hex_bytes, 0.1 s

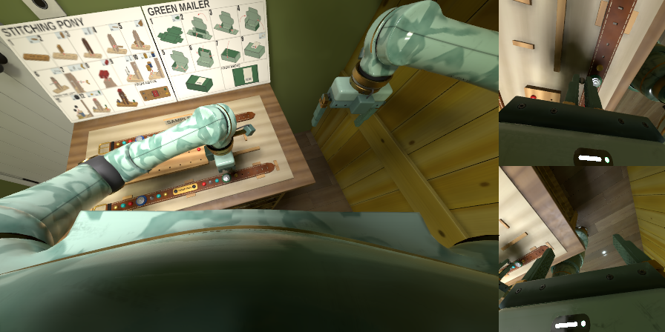R 242 370 298, 0 100 -1, 100 0 -1, 110. L -75 495 224, -1 100 0, 27 0 -96, 11. Base. Camera 1398, 0 92 40, 100 0 0

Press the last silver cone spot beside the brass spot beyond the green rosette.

80080080080080080000089086980E800800800FFF800800800
